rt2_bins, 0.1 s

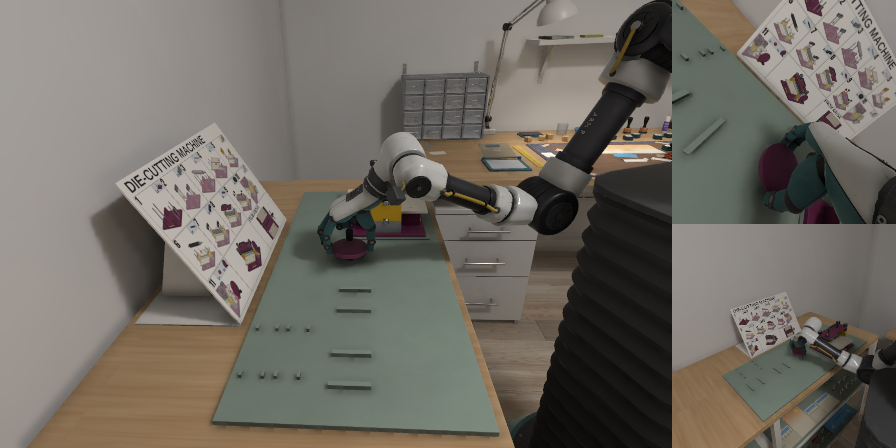R 544 -315 43, -4 -13 -99, 94 -34 0, 68, tips 15 6 125, 24 89 125, 6 89 125, -10 40 61, -21 39 55. Base. Camera 755 390 455, -23 -87 -44, -96 27 -4

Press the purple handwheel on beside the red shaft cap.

0 128 128 135 132 128 129 113 128 128 128 128 128 128 128 128 128 128 128 127 128 128 128 128 128 128
